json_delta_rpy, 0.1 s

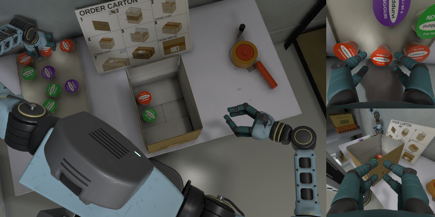R 387 -203 291, 0 91 -41, 100 0 0, 10, tips 19 -13 132, 19 13 131, -19 13 131, -19 -13 131. L 374 591 70, 13 12 -98, -73 68 -2, 58, tips 18 37 131, 19 -37 131, -19 -37 131, -19 37 131. Base. Camera 85 -115 1250, 23 12 -97, 45 -89 0

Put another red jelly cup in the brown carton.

{"left": {"position": {"x": 0.8, "y": 1.4, "z": 0.5}}}
